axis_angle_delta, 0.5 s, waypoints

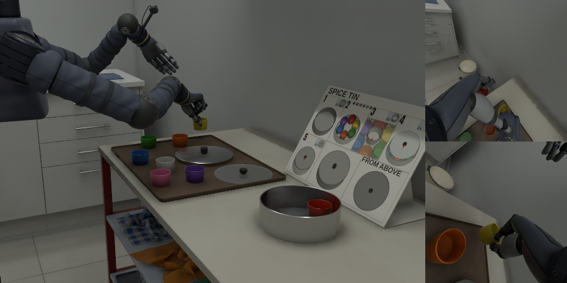R 658 135 90, 51 -4 -86, 46 86 24, 0, tips 15 38 124, 17 51 126, 7 44 66, -10 41 60, -21 40 54. L 589 218 289, 63 -43 -65, -31 -90 29, 96, tips 15 12 123, 21 -106 124, 4 -106 125, -13 -107 122, -28 -104 102. Base. Camera 92 -1460 501, 35 90 -28, 93 -36 0

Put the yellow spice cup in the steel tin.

right position: 0.1 -12.5 3.5; rotation: 0.01 -0.01 -1.00 11.9; thumb: 0.1 0.7 -0.2; index: 0.1 -0.6 -0.2; middle: 0.0 0.0 0.0; ring: 0.0 0.0 0.0; little: 0.0 0.0 0.1
left position: 0.0 0.0 0.0
base: 0.0 0.0 0.0
